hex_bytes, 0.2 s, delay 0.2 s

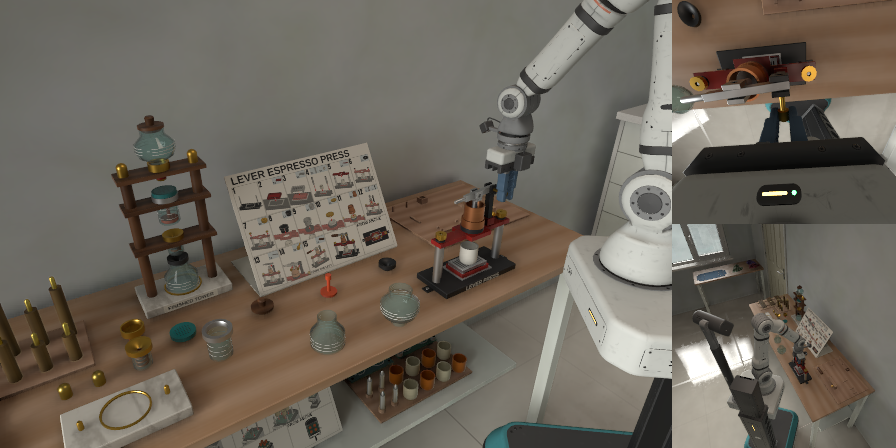R 388 499 1057, 1 100 -1, 85 0 53, 13. Base. Camera 717, -1 47 88, 100 2 0

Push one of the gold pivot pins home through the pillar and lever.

8508017F47FB7DE7FFFF1800800800
